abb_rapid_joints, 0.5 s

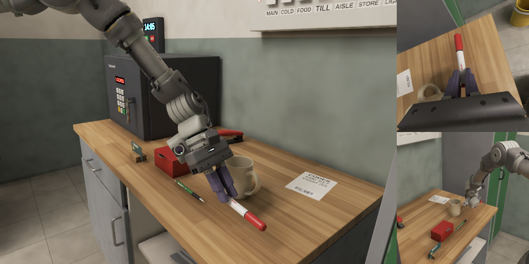R joints -17 72 -1 71 -63 26 -56, 703 105 70, 48 -28 -83, -73 -65 -21, 15. Torso joints 217. Camera 712 -421 398, -14 94 -32, 99 15 1
MoveAbsJ [-16.9,71.6,-0.9,71.5,-63.3,25.9,-55.8], vmax, fine, tool0;
g_MoveTo 15.4;
Set_torso [217.1];

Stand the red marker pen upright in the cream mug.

MoveAbsJ [5.2,61.9,29.1,72.5,-36.1,28.0,-58.8], vmax, fine, tool0;
g_MoveTo 0.3;
